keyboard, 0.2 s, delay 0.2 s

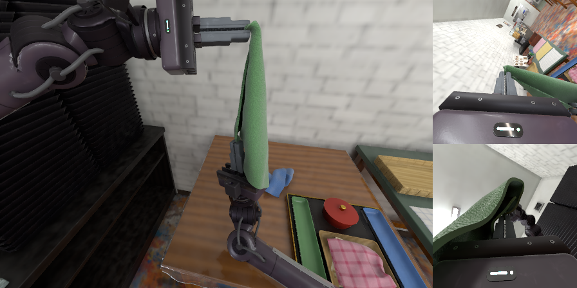R 45 227 301, -15 -98 15, -76 21 62, 2. L 38 16 314, 100 -3 4, 4 91 -42, 2. Base. Head 12 36. Camera 1286, 0 59 81, 100 0 0

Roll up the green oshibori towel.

R> r1 w1 i2 e7 l1 L> a1 s1
